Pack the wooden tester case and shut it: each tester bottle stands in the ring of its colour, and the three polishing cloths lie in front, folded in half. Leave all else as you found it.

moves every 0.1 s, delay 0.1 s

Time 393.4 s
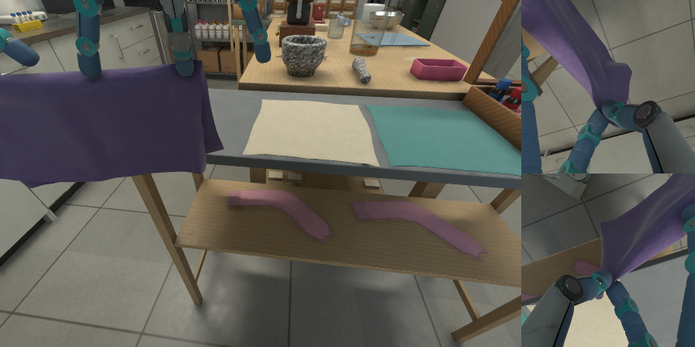C541 R482518308500600500469500595000t500495624i575500622m500507624r424500621e547467332 L431517296500600500530500405000t500503622i583500619m500494623r424500622e385461235 E471541

L501499501 B520490440
B519487454
B516485467
L499498498 B512483478
L500498498 B507481493
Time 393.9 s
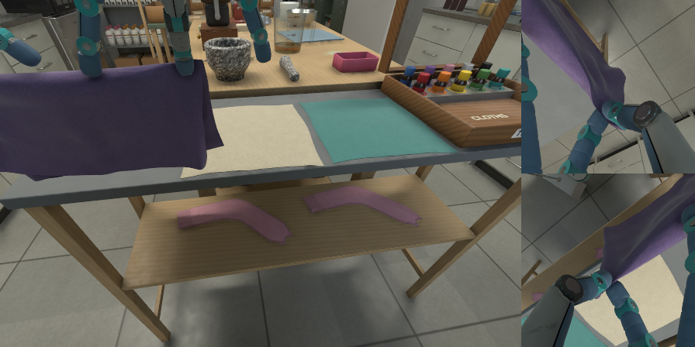C541 R482518308500600500469500595000t500495624i575500622m500507624r424500621e549467331 L431517296500600500530500405000t500503622i583500619m500494623r424500622e385461236 E471541

R500498498 B502480508
L500498497 B498479511
R500498497 B496480499
B496481484
R502499500 B497481473
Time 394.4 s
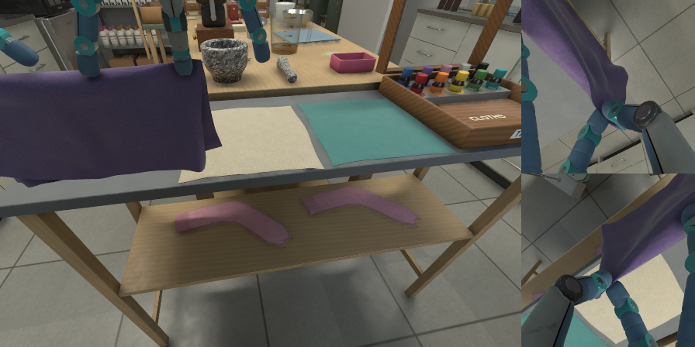C541 R481518308500600500469500595000t500495624i575500622m500507624r424500621e550467332 L431517296500600500530500405000t500503622i583500619m500494623r424500622e385461238 E471541

B497480466
B496479464
B496477457
R501498499 L501498499 B497476449
L501500501 B497473447
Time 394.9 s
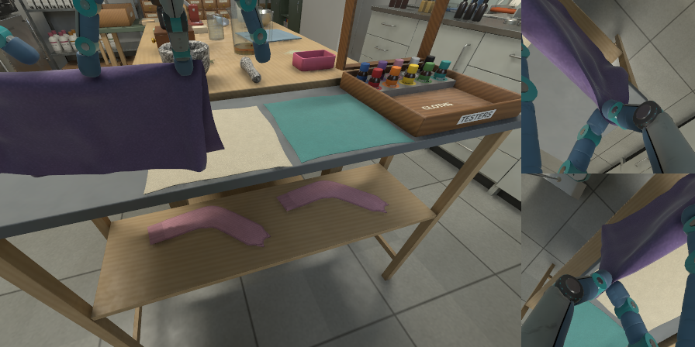C541 R481518308500600500469500595000t500495624i575500622m500507624r424500621e547467333 L431517296500600501530501405000t500502622i583500619m500493623r424500622e385461236 E471541

R500500502 B497472447
R500499499 B496470442
B496467439
Lm500535469 B497465430
B498462424
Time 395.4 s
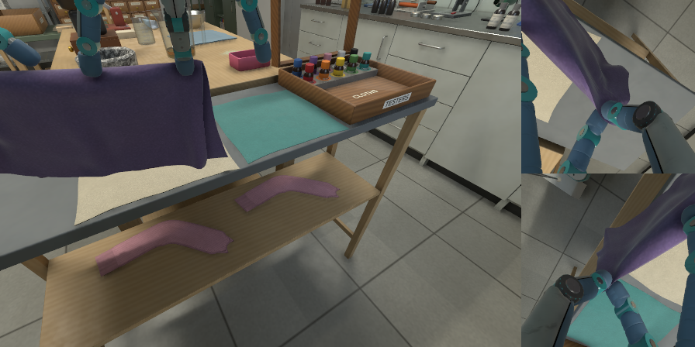C541 R482518308500600500469500595000t500495624i575500622m500507624r424500621e547467333 L431517296500600500530500405000t500502621i583500619m500492624r424500622e385461236 E471541

L502499502 B499459428
R500499500 B499456429
B501453424
B503451413
B505449414
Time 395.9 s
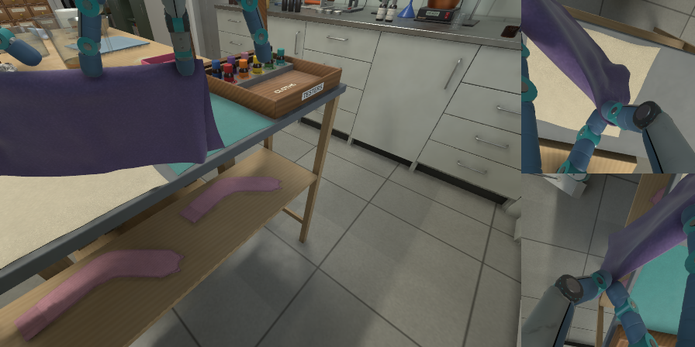C541 R482518308500600500469500595000t500495624i575500622m500507624r424500621e551467332 L431517296500600501530501405000t500502621i583500619m500492624r424500622e385461240 E471541

R502500502 B507446431
B508444440
R498498498 B508441445
B507438447
B506436447
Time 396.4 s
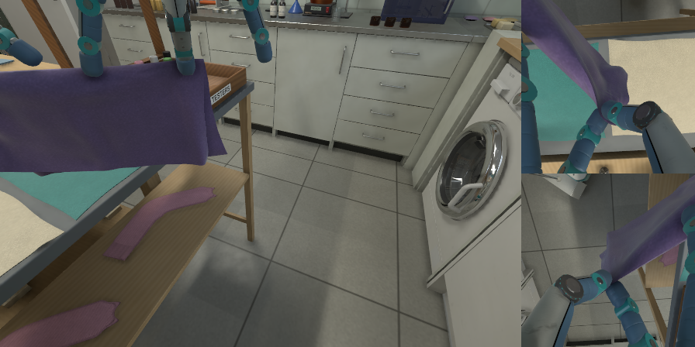C541 R482518308500600500469500595000t500495624i575500622m500507624r424500621e550467331 L431517296500600500530500405000t500502622i583500619m500493624r424500622e385461239 E471541

B505434451
B505431457
B505429462
B504427465
B504425471
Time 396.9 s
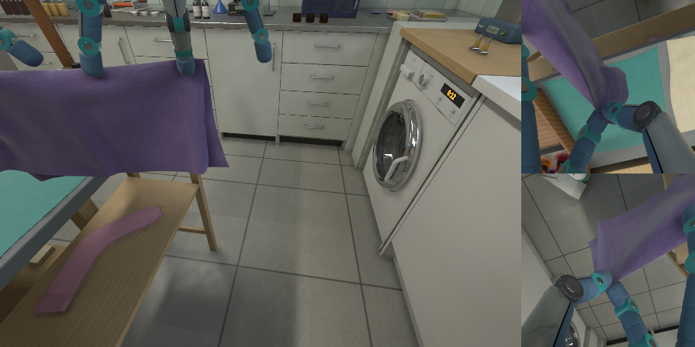C541 R482518308500600500469500595000t500495624i575500622m500507624r424500621e548467332 L431517296500600500530500405000t500502622i583500619m500493624r424500622e385461236 E471541

B503423479
B502421485
L500499499 B501420490
B501418497
B501417505
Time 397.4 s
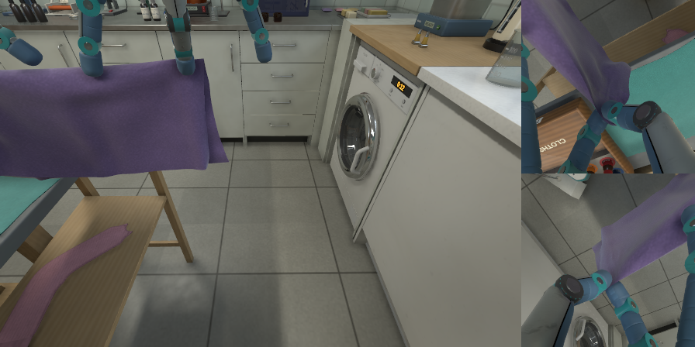C541 R482518308500600500469500595000t500495624i575500622m500507624r424500621e550467332 L431517296500600500530500405000t500502622i583500619m500493624r424500622e385461238 E471541

L500498498 B500416512
B500416518
B504416513
B513417501
B525418514
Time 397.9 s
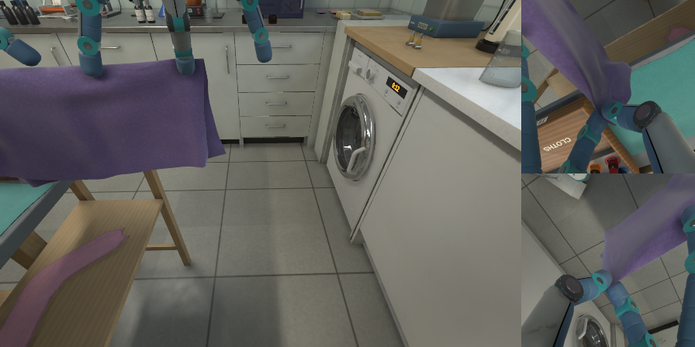C541 R482518308500600501469499595000t500495624i575500622m500507624r424500621e550467332 L431517296500600501530501405000t500502621i583500619m500493624r424500622e385461239 E471541

B534419519
B542420520
R500498498 L500498498 B549420521
B556421522
B560423522
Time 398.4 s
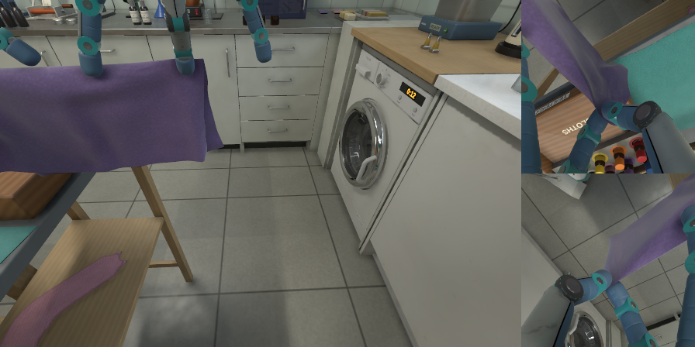C541 R482518308500600500469500595000t500495624i575500622m500507624r424500621e552467329 L431517296500600500530500405000t500502621i583500619m500493624r424500622e386461237 E471541

B564424522
B566425522
B566426522
B566427522
B563428523
